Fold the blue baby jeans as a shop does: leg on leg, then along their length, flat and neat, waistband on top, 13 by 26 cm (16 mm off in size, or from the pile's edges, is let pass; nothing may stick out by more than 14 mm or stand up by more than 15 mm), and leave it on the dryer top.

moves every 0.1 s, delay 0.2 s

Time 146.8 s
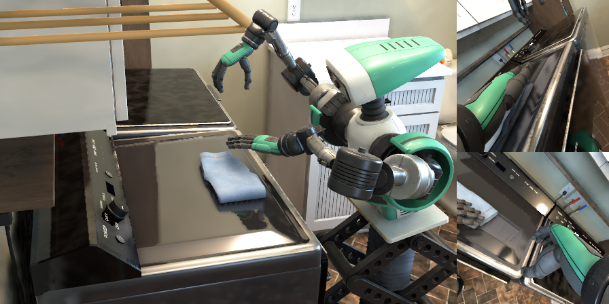C525 R506649687501600501404501473068t515505624i521588625m504588626r488589622l472590609e563658746 L523690632468591525573541445029t555396574i527356597m504347602r483356599l460377585e569640523

L503485497500502500500e510491496
L503487497e509492497
L502489498500501499500
L502492499500501499500
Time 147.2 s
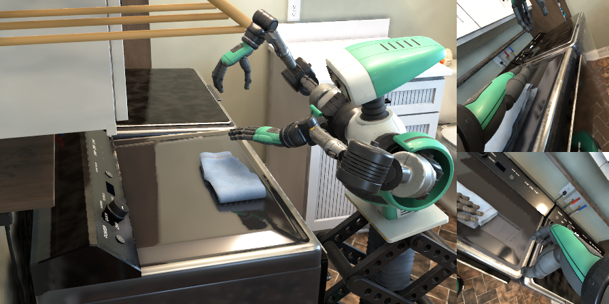C525 R506649688501600501404501473068t515505624i521588625m504588626r488589622l472590609e563658746 L525683631469591526572541443029t555396574i527356597m504347602r483356597l460377585e573636522

hold
hold
L500499500
hold
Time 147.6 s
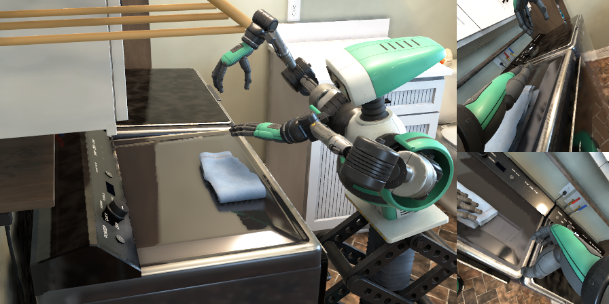C525 R506649688501600501404501473068t515505624i521588625m504588626r488589622l472590609e563658746 L525680631470592526571540442029t555396574i527356597m504347602r483356597l460377585e575633521

hold
L499500491
L497500482500499501500
L496499475
L496499473500499500500
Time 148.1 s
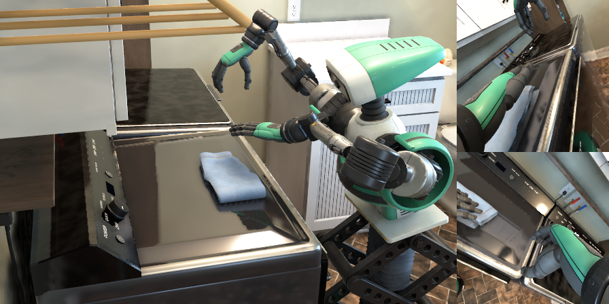C525 R506649688501600501404501473068t515505624i521588625m504588626r488589622l472590609e563658746 L525680630470592526571540442029t555396574i527356597m504347602r483356597l460377585e576634520

L495499472500499500500
L494499472500499500500e524506483
L494500471500498501500
L494500470
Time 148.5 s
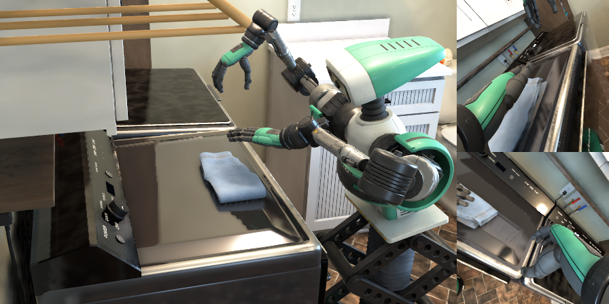C525 R506649687501600501404501473068t515505624i521588625m504588626r488589622l472590609e563658746 L523680619469591526572541444029t555396574i527356597m504347602r483356597l460377585e584637513

L494501471500498500500
L494501472500498500500
L494502473
L494503474500499501500
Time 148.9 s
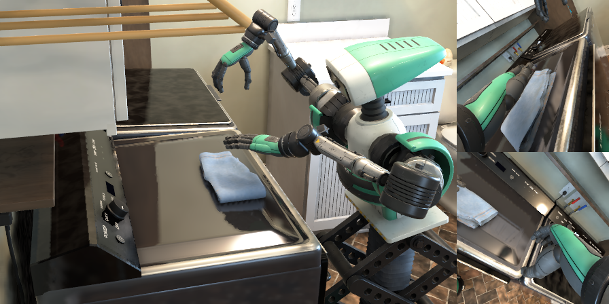C525 R506649687501600501404501473068t515505624i521588625m504588626r488589622l472590609e563658746 L521680607467591526573541445029t555396574i527356597m504347602r483356597l460377585e594641506

L494505476500498501500e518508492
L495506478
L495506480500498501500
L495508482
